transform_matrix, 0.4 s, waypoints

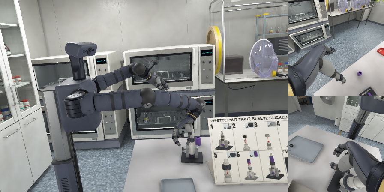R 569 -239 1032, -5 -47 -88, -99 12 -1, 28, tips 15 25 124, 24 68 125, 6 68 125, -10 40 66, -21 39 59. L 543 72 1244, 50 -23 -84, -42 -91 0, 96, tips 15 12 123, 21 -106 124, 4 -106 125, -13 -107 122, -28 -104 102. Base. Camera 326 -1211 1554, 6 97 -25, 99 -9 -8
right matrix: -0.111 -0.993 -0.048 0.569 -0.876 0.121 -0.466 -0.239 0.468 -0.010 -0.883 1.032; gripper: 0.028; thumb: 0.015 0.025 0.124; index: 0.024 0.068 0.125; middle: 0.006 0.068 0.125; ring: -0.010 0.040 0.066; little: -0.021 0.039 0.059
left matrix: 0.761 -0.419 0.495 0.543 -0.353 -0.908 -0.226 0.072 0.544 -0.003 -0.839 1.244; gripper: 0.096; thumb: 0.015 0.012 0.123; index: 0.021 -0.106 0.124; middle: 0.004 -0.106 0.125; ring: -0.013 -0.107 0.122; little: -0.028 -0.104 0.102
base: 0.000 0.000 0.000

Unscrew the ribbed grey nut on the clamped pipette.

right matrix: 0.308 -0.938 0.161 0.567 -0.827 -0.347 -0.441 -0.240 0.470 0.003 -0.883 1.030; gripper: 0.030; thumb: 0.015 0.025 0.125; index: 0.024 0.069 0.126; middle: 0.006 0.069 0.126; little: -0.021 0.039 0.060
left matrix: 0.762 -0.419 0.495 0.544 -0.353 -0.908 -0.225 0.071 0.544 -0.003 -0.839 1.244
